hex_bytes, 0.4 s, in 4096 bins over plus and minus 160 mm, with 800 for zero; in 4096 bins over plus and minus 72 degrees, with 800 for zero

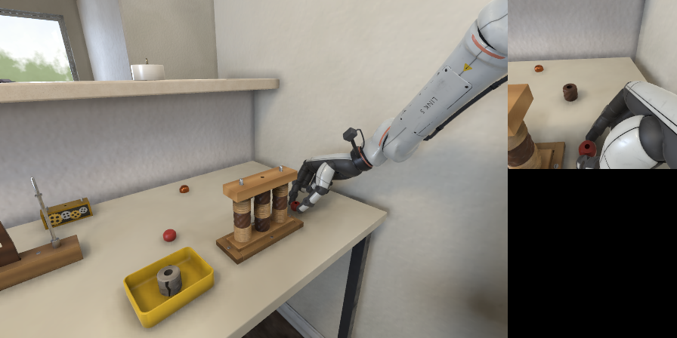R 120 333 603, -54 81 -20, -36 -1 93, 10, tips 21 43 177, 22 87 178, 9 62 93, -14 58 83, -30 58 75. Base. Camera 360, 0 36 93, 100 1 0

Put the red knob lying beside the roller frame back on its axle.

8E687A6837C467688AFFF80080080080080080080281D7E67FE8117F4800800800800800800
